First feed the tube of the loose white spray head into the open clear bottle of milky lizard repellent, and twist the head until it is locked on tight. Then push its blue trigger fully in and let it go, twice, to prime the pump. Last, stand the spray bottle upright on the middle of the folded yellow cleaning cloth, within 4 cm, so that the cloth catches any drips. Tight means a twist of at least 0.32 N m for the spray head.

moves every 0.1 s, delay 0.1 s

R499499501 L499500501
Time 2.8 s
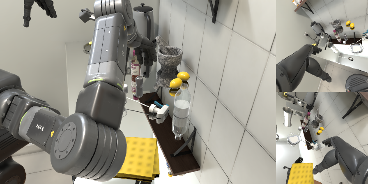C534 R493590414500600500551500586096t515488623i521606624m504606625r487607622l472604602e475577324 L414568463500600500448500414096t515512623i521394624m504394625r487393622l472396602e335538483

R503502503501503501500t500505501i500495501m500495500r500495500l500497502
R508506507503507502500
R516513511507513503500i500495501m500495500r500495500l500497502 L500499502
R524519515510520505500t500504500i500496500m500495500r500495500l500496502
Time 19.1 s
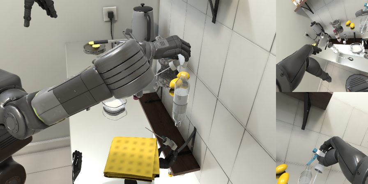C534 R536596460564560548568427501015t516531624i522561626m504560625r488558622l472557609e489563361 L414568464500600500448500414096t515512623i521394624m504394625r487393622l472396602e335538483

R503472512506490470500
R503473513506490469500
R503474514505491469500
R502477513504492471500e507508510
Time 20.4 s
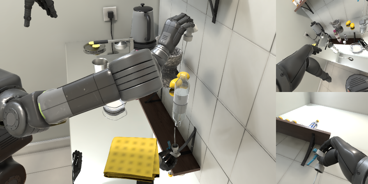C534 R538576470573500569499400500015t516531624i522561626m504560625r488558622l472557609e494568367 L414568464500600500449500414096t515512623i521394624m504394625r487393622l472396602e335538483

R497511499495500495500
R498516499494500494500
R498519499496500496500t498536483m501492497e503504504
R499522499498500498500e504506507
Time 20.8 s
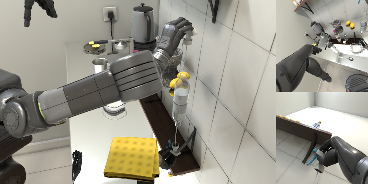C534 R538582469573500569493401507015t516531624i522561626m504560625r488559622l472557609e495569367 L414568464500600500449500414096t515512623i521394624m504394625r487393622l472396602e335538483

R498526500e506509509
R499531501e508513511
R499535500e509516514
R499538500e509517516
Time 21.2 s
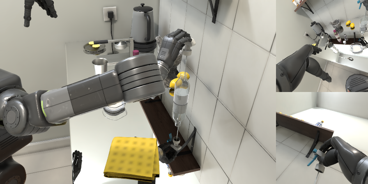C534 R538593469573500569492401508015t515531624i522561626m505561625r488559622l472557609e498574372 L414568464500600500449500414096t515512623i521394624m504394625r487393622l472396602e335538483

R499536500
R499530501
R499520500
R498508500
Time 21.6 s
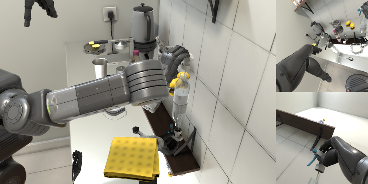C534 R538608469573500569492401508015t515531624i522561626m505561625r488559622l472557609e501581377 L414568464500600500449500414096t515512623i521394624m504394625r487393622l472396602e335538483

R498502500
hold
hold
hold
